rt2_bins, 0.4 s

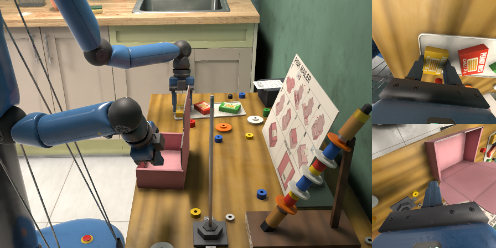R 439 -164 141, 21 49 -85, 0 87 50, 0. L 452 385 22, 2 -26 -97, 100 7 0, 48. Base. Camera 600 -1089 753, -8 88 -48, 100 8 -2

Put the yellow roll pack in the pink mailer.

0 128 128 128 128 128 128 255 127 119 170 128 128 130 131 128 128 128
